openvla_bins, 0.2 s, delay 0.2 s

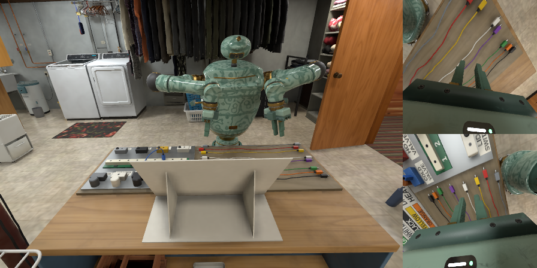R 26 -6 914, -9 92 39, 16 -37 91, 21. L 363 -4 886, 22 93 31, 46 18 -87, 24. Base. Camera 537, -3 -90 -43

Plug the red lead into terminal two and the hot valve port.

123 133 146 133 101 169 56 158 129 150 152 167 98 56 128 128 128
